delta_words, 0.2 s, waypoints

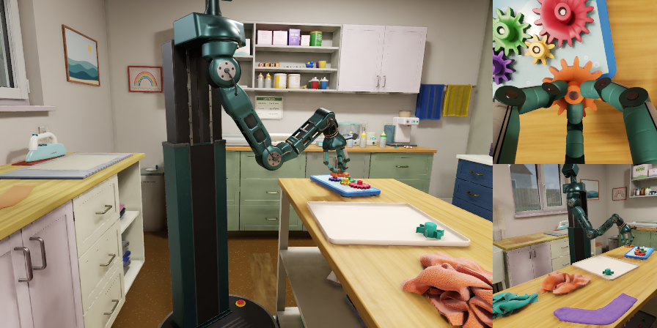R 394 246 1209, 27 96 -1, -47 12 -88, 14, tips 0 -17 151, 13 8 151, -12 7 150. Base. Camera 351, 0 19 98, 100 -2 0

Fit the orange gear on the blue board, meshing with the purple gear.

R right 13 away 54 tipaway 1 ccw 6 open 7t500529481i468480472m530481474 B500500500
